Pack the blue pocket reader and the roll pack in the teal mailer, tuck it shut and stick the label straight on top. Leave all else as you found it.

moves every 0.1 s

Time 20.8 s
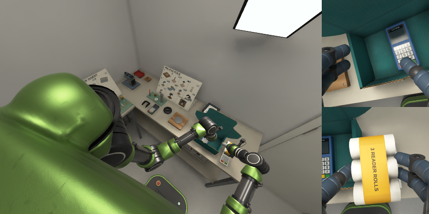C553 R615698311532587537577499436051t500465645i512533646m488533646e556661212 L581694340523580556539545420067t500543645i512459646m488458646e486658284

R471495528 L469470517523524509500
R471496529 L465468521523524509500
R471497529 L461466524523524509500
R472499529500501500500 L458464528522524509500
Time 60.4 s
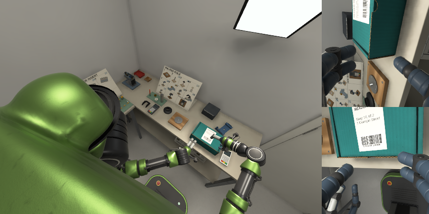C553 R593688314491590542572535441061t500461645i512538646m488541647e559660216 L552706322558546568470589465050t500534645i512466647m488466646e444659268

R532481400498502485500 L441460530496500504500
R524489422499502488500m500498500 L457471524
R513494454 L476483514
hold
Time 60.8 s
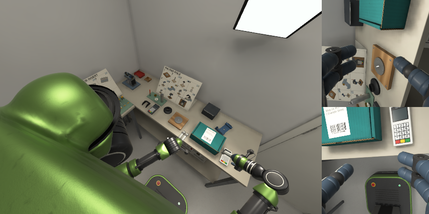C552 R601684292502591542575526439060t500461646i512538646m488538647e550661204 L540697330556550566468587462050t500534645i512467647m488467646e438656260

L498499502500499500500
hold
R500500500499500500500
hold
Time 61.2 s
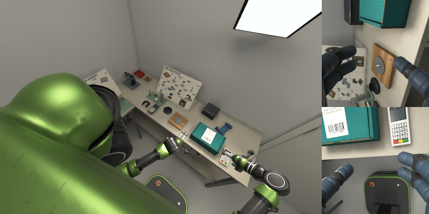C553 R601685291503591541575525439060t500461645i512538646m488538647e550661203 L539697329556550566468587462050t500534645i512467647m488467646e437656259

hold
hold
R499500499 L500500500
hold
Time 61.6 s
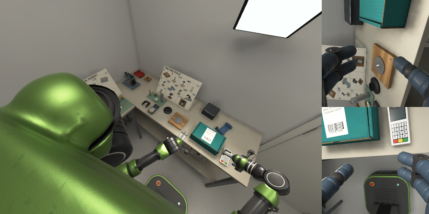C553 R601685291503591541575525439060t500461645i512538646m488538647e550661204 L539697330556550566468587462050t500534645i512467647m488467646e437656259

L500501500
hold
hold
hold
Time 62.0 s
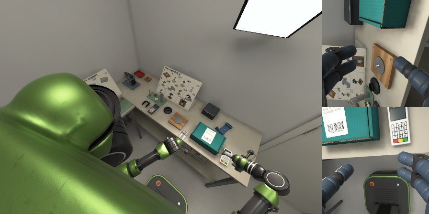C553 R601685291503591541575525439060t500461646i512538646m488538647e550661204 L539697330556550566468587462050t500534645i512467647m488467646e437656259

hold
hold
hold
hold
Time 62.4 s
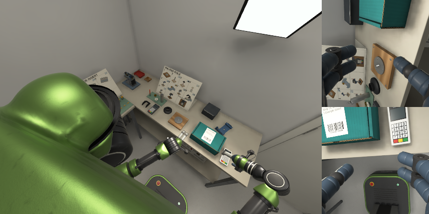C553 R601685291503591540575525439060t500461646i512538646m488538647e550661203 L539698330556550566468587462050t500534645i512467647m488467646e437656259

hold
hold
hold
hold
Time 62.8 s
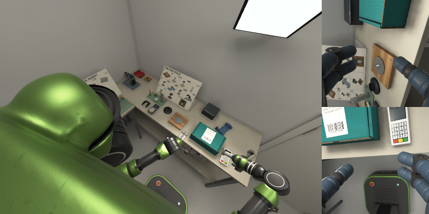C553 R601685291503591540575525439060t500461645i512538646m488538647e550661203 L539698330556550566468587462050t500534645i512467647m488467646e437656259

done
